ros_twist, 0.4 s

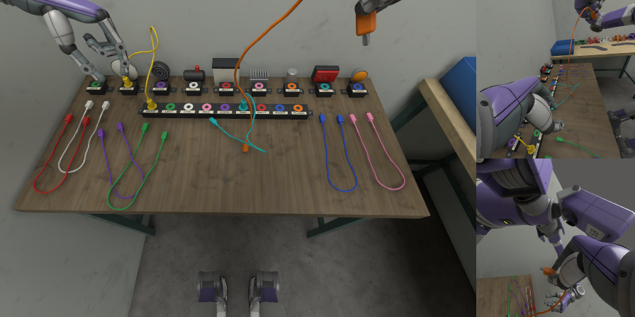R 346 -113 402, 13 66 -74, -73 57 38, 2, tips 16 34 124, 16 57 125, 7 45 62, -10 43 56. L 458 229 245, -36 -18 -92, -45 89 0, 14, tips 15 -26 124, 15 -68 126, 6 -43 74, -10 -40 66. Base. Head 0 62. Camera 155 0 483, 47 0 -88, 0 -100 0

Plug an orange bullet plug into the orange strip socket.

right_twist: {linear: {x: 0.043, y: -0.159, z: -0.131}, angular: {x: 0.11, y: -0.34, z: -0.19}}
right_gripper: {position: 0.000}
right_thumb: {thumb_x: 0.000, thumb_y: 0.000, thumb_z: 0.000}
right_index: {index_x: 0.000, index_y: 0.000, index_z: 0.000}
right_middle: {middle_x: 0.000, middle_y: 0.000, middle_z: 0.000}
right_ring: {ring_x: 0.000, ring_y: 0.000, ring_z: 0.000}
left_twist: {linear: {x: 0.000, y: 0.000, z: 0.000}, angular: {x: 0.00, y: 0.00, z: 0.00}}
left_gripper: {position: 0.014}
left_thumb: {thumb_x: 0.000, thumb_y: 0.000, thumb_z: 0.000}
left_index: {index_x: 0.000, index_y: 0.000, index_z: 0.000}
left_middle: {middle_x: 0.000, middle_y: 0.000, middle_z: 0.000}
left_ring: {ring_x: 0.000, ring_y: 0.000, ring_z: 0.000}
cmd_vel: {linear: {x: 0.000, y: 0.000}, angular: {z: 0.000}}
head: {pan: 0.00, tilt: 0.00}
